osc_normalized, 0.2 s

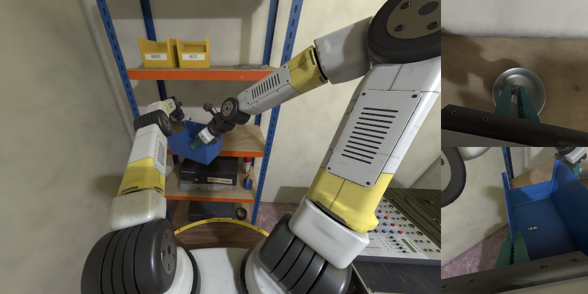R 505 104 146, 37 61 -70, 87 -49 3, 3. L 942 218 29, 54 -20 -82, -34 -94 0, 14. Camera -45 -1 476, 85 -1 -53, -1 -100 0

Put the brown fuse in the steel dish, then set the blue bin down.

[0.000, 0.000, 0.000, 0.000, 0.000, 0.000, 0.99, -0.078, -0.020, 0.122, 0.010, -0.011, -0.001, 0.57]
